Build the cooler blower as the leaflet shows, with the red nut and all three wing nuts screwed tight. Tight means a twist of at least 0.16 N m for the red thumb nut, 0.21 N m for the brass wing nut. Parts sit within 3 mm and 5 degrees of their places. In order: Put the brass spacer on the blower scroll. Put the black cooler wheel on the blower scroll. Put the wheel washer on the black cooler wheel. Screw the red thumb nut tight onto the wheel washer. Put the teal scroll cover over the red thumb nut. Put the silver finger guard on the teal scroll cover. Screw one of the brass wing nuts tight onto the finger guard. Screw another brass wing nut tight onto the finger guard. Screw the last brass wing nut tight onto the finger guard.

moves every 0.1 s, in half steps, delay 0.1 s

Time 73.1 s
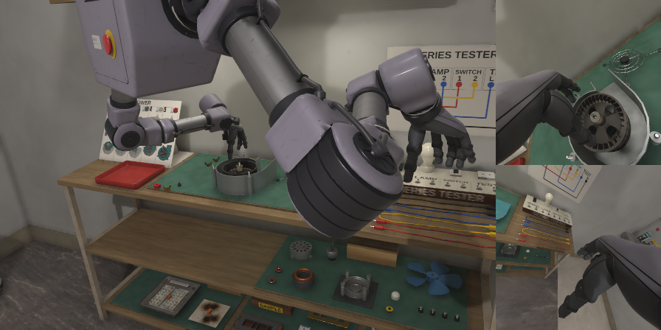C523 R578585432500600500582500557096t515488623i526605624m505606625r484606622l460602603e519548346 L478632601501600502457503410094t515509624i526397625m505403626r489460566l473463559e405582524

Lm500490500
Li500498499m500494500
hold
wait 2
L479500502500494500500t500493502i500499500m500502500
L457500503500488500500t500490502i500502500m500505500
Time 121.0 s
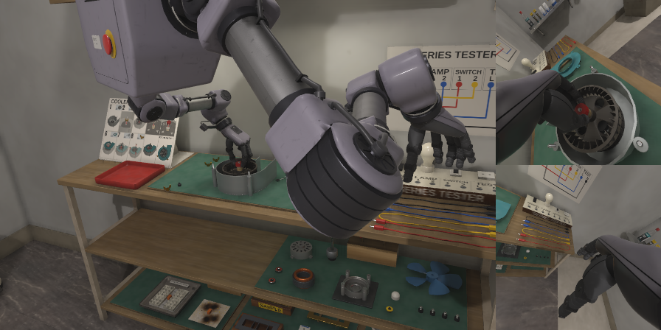C523 R578585432500600500582500557096t515488623i526605624m505606625r484606622l460602603e519548346 L479644600500600500415500552023t517473625i522434626m505436625r488458556l472460551e416571553

Li500499500m500499500
Lt500501500i500497500m500497500
Lt500502500i500496500m500495500
Lt501502500i500498500m500497500
Lm500499500
Lt500501500r500501503l500501502
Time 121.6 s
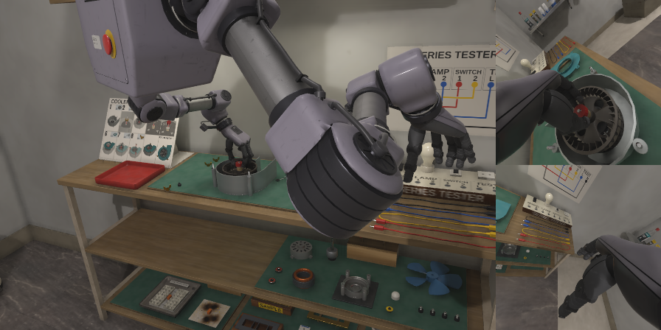C523 R578585432500600500582500557096t515488623i526605624m505606625r484606622l460602603e519548346 L479644600500600499415500552030t517476624i522431626m505431625r488458556l472460551e416571553

Lt499500500r500501505l500501504
Lt498500500r500501505l500501504
Lr500501505l500501505
Lm500499500r500501505l500501504
L500496500l500501503
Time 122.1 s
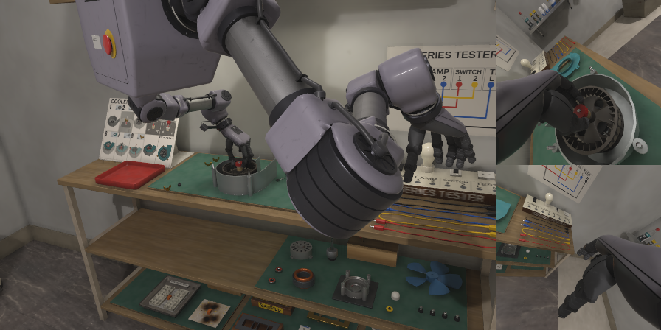C523 R578585432500600500582500557096t515488623i526605624m505606625r484606622l460602603e519548346 L479644600500600499415500552031t515476624i522431626m505431625r489460564l473462558e416571553

L500484500l500501502
L503468499
L522460490500494500500
L544462480501488498500
L567476466501482498500
